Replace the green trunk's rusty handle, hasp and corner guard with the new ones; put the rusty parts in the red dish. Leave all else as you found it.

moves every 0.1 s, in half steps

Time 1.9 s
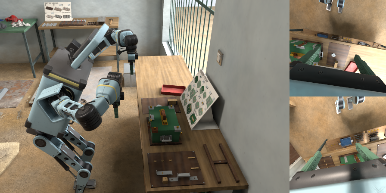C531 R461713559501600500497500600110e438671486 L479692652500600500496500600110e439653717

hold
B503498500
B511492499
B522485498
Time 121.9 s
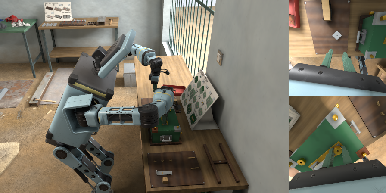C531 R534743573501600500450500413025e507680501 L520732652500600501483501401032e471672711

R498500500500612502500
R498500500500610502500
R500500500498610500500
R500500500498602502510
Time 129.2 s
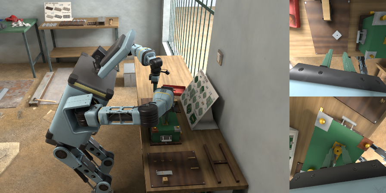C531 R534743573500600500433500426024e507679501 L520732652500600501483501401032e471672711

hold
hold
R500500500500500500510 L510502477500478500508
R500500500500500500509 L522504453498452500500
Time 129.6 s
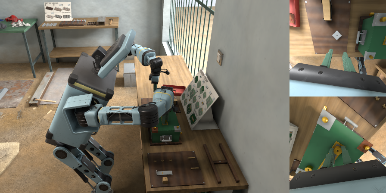C531 R534743573501600500436500424031e507679501 L521733651500600500490500401038e473672710

L533508432498432500500
L539510423500420500500e561480437
L542508416500414498500
R500496500 L542506416500412498500
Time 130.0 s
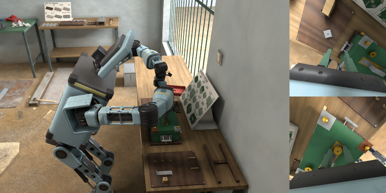C531 R534743573501600500436500424033e507679501 L529734634500600500545500411040e485668697

R500476498 L540508415500410498500
R501454492 L540510415498410498500e547486418
R498454461 L540508415498412498500
R496468426 L539506419498416498500
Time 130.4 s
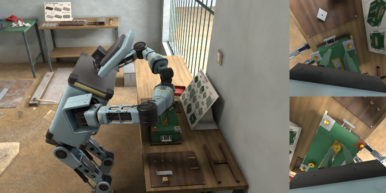C531 R534735569501600500436500424033e505676498 L537736616500600500591500458040e496666679

R495482406 L531508432500432500500
R496490400 L524504453500450500500
R494494400 L512502478498472498500
R493496402
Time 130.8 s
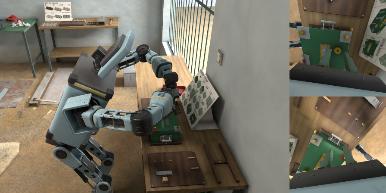C531 R533733548501600500436501424033e497675479 L542737605500600500600500496040e500666668

R493496404 L500500500500500500500
R495496406
R498496425500500502500e458500449
R498496447
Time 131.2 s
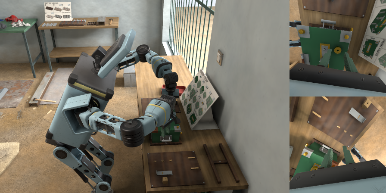C531 R532732529500600501436501424033e488677465 L542737605500600500600500497040e500666668

R498498473
hold
hold
L500518500
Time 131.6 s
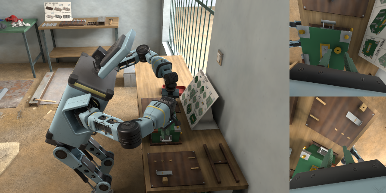C531 R531732525500600500436500423033e486677463 L542737605500600500600500496040e500667668

L500532498
L500534498
L500526500
L500516500
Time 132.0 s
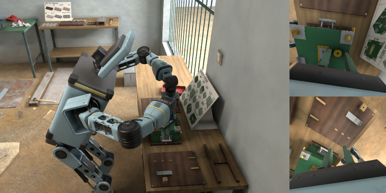C531 R531732525500600500436500424033e486677463 L542744605500600500600500496040e501670667

hold
hold
R500500498 L500500502500500500480
hold
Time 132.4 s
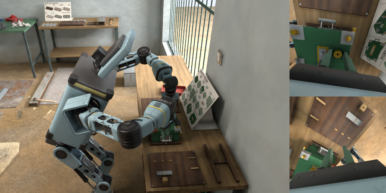C531 R531732525500600500436500424033e486677463 L542745605500600500600500496029e502670667

R500500500 L500500500
hold
hold
L500500500500500500495
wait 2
L498478500
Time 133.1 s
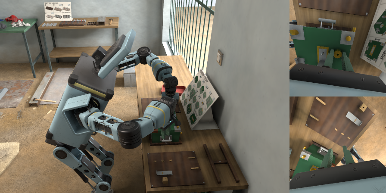C531 R531732525500600500436500424033e486677463 L542744605500600500600500496024e502670667

L492456499500502500500
L472448496500510500500
L449456492500518500500e483466518
L447470491500518500500e486472514
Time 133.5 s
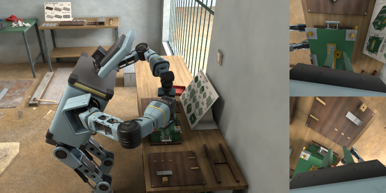C531 R531732525500600500436500424033e486677463 L535734604501600500599499487024e499664670

L457486493500514502500e490484511
L476496496500508502500e495492505
hold
hold
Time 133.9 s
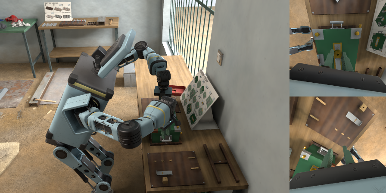C531 R531732525500600500436500424033e486676463 L531733603500600500598500483024e497661671

hold
hold
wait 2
L498518498
L498534498
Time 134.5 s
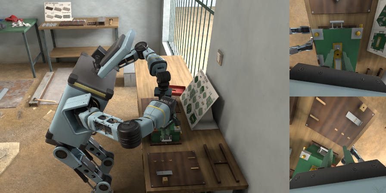C531 R531732525500600500436500424033e486676463 L530736603500600500598500483024e498662671

L498536500
L500528500
L498516500
hold
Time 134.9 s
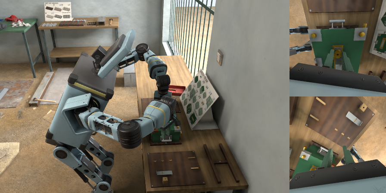C531 R531732525500600500436500424033e486676463 L530741603500600500599500483024e499665671

hold
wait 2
L502502498
L502506498
L502508500
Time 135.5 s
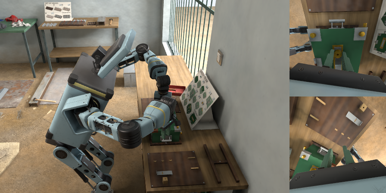C531 R531732525500600500436500424033e486676463 L531741603500600500598500483024e499666670

L500508500
L500510500
L500508500
hold
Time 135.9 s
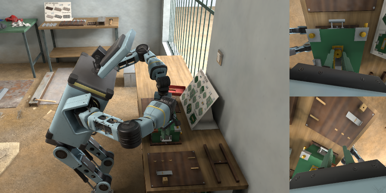C531 R531732525500600500436500424033e486676463 L531743603500600500598500483024e500666670

L500500500
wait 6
L500502500500508500500
L500502500500546500500
L500502500500588500500
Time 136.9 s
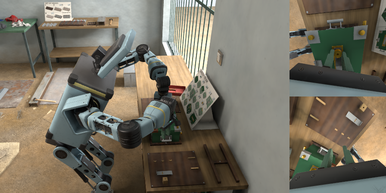C531 R531732525500600500436500424033e486676463 L531743603500600500595500469024e500667671

L500502500500608500500
L500502500500610500500
L500502500502610500500e502510502
L500502500502612500500
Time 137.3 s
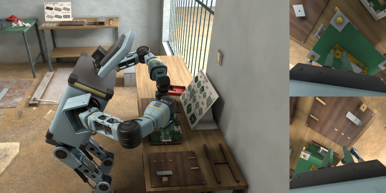C531 R531732525500600500436500424033e486677463 L530743603500600499543500410024e500671672

L500502498502612500500
L500502498500612500500
L500502498500612500500
L500502498500612500500e502508500
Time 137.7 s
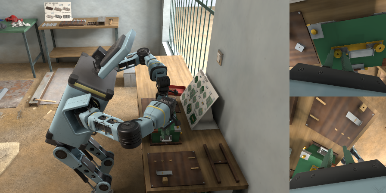C531 R531732525500600500436500424033e486677463 L531743603500600500461500408024e501674673

L500502498500610500500
L500502498500610500500
L500502498502612500500
L500504498502612500500
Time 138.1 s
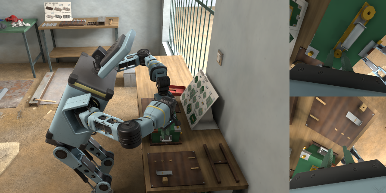C531 R531732525500600500436500424033e486677463 L531743603500600500406500467024e501676673

L499504496500610500500e503506496
L499504496500610500500
L499504496500612500500
L498504498500612502500
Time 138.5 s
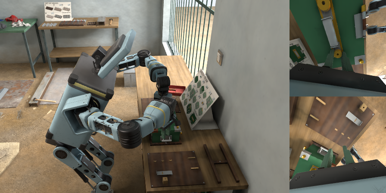C531 R531732525500600500436500424033e486677463 L531743603501600500412501548024e501678674

L498504498500612502500
L498504498500612500500e503508496
L496504497502610500500
L496504497502610502500
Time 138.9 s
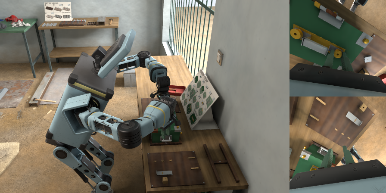C531 R531732525500600500436500424033e486676463 L531743603501600499477501597024e501680674

L496504497502612502500
L498504498500612502500e503508496
L498504498500610502500
L498504500502602500510
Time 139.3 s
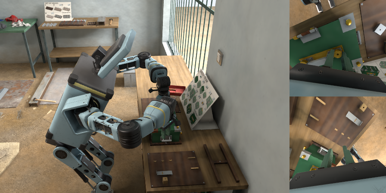C531 R531732525500600500436500424033e486677463 L531743603500600499556501583024e502682674

L498504500502564500509
L500502500500524500500
hold
hold
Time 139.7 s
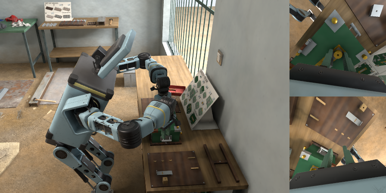C531 R531732525500600500436500424033e486677463 L531743603500600500578500563033e502683674

hold
L500498500500454500500
L500498500500408500500e501490496
L500500498500392500500
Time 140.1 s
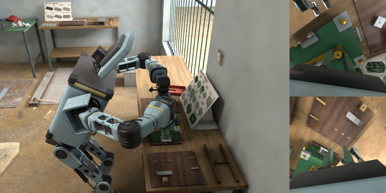C531 R531732525500600500436500424033e486677463 L531743603500600500553500585033e502682674

L500500500500392500500
L500500500498392500500e498490502
L500500500498390500500
L500498500500390500500
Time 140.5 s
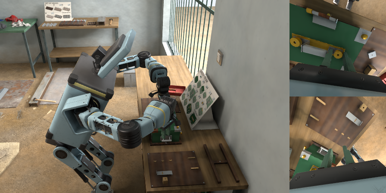C531 R531731525500600500436500424033e486676463 L531743603500600499474501597033e501680674

L500500500500390500500
L500500500500392500500e498486500
L500500500500392500500
L500498500498392498500
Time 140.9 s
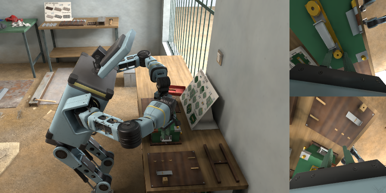C531 R531732525500600500436500424033e486676463 L531743603500600500412500547033e501678673

L500500500498390498500
L500500500500390500500e498486498
L500500500500392500500
L500498500500392500500
